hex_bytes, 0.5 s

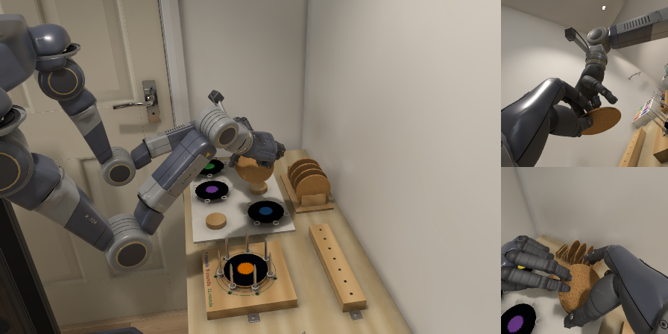R -3 509 914, -14 84 52, 94 -4 33, 96, tips 15 -12 123, 23 106 124, 6 107 125, -10 40 66, -21 39 59. L -27 506 943, 54 40 -74, -7 90 43, 1, tips 15 -39 125, 24 -55 125, 6 -55 125, -10 -43 56, -22 -42 51. Base. Camera 704, -1 50 86, 100 3 0

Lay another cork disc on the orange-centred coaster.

8017FC8728008008000007FE84880C8007D28048007E9801800800800800800800800800800800800800FFF800800800800800800800800800800800800800800800800800800
